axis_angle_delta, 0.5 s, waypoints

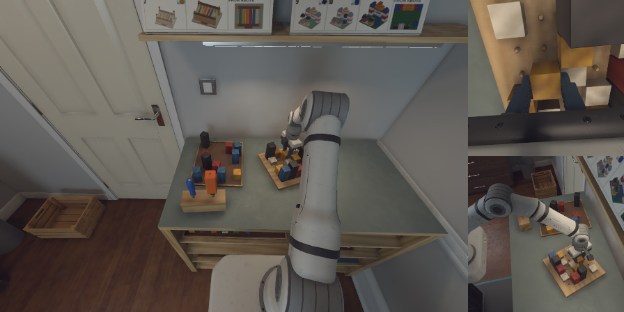R 685 -128 67, 0 0 -100, -94 -33 0, 36. Base. Camera 4 151 755, 69 1 -72, 1 -100 0

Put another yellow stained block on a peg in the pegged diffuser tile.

position: 0.0 0.0 -0.9; rotation: -0.34 -0.13 0.93 0.6; gripper: 4.7
base: 0.1 0.0 0.0
